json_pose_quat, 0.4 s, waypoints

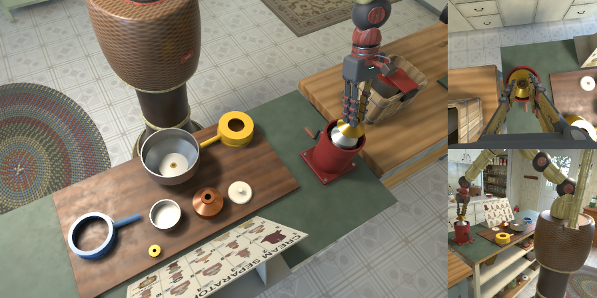R 809 69 252, 36 -18 -92, -43 -90 1, 25. Base. Camera 847 -585 907, -32 42 -85, 76 64 3
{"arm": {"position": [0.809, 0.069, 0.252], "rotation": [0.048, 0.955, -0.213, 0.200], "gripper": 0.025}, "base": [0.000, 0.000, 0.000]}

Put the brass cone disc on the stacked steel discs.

{"arm": {"position": [0.809, 0.070, 0.224], "rotation": [0.048, 0.955, -0.213, 0.201], "gripper": 0.000}}
